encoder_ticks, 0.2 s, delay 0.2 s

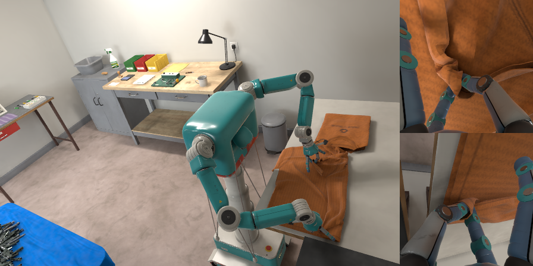R joints 41 44 -44 84 71 -66 -28, 533 -227 846, 21 38 -90, 42 80 44, 0, tips 0 -2 123, 75 0 122, 0 4 127, -75 0 122. L joints 89 47 -123 113 -131 44 87, 425 219 826, 30 -2 -95, 89 -34 29, 0, tips 0 -6 120, 85 0 117, 0 -18 119, -75 0 122. Torso joints 494. Base. Camera 729 -1076 2000, -54 65 -54, 84 49 -23
2519,2549,1550,3002,2851,1298,1726,0,0,-2,123,75,0,122,0,4,127,-75,0,122,3061,2583,647,3339,552,2550,3039,0,0,-6,120,85,0,117,0,-18,119,-75,0,122,494,0,0,2048

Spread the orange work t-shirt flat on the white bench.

2512,2554,1551,3013,2850,1299,1730,0,0,28,96,76,0,122,0,-45,79,-76,0,121,3059,2583,648,3342,547,2553,3042,0,0,-27,99,85,0,118,0,13,98,-75,0,122,494,0,0,2048
